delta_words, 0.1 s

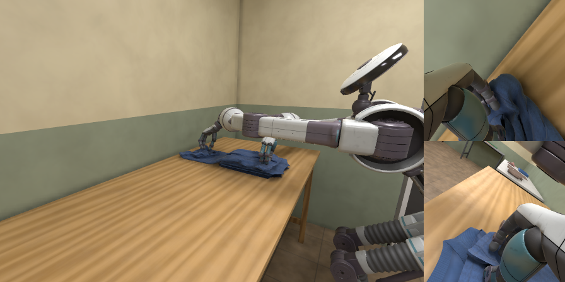R 305 383 1083, -10 98 -14, -57 -17 -80, 29, tips 21 33 153, 30 83 154, 6 82 154. L -35 402 1414, -20 94 -29, 83 0 -56, 29, tips 22 -33 153, 30 -83 155, 6 -83 154. Base. Camera 454, 0 24 97, 100 0 0

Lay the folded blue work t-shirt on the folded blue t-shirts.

R right 2 up 6 away 3 close 1t500500500i500501500m500500500 L right 2 up 5 away 3 close 1t500500500i500500500m500500500 B500500500
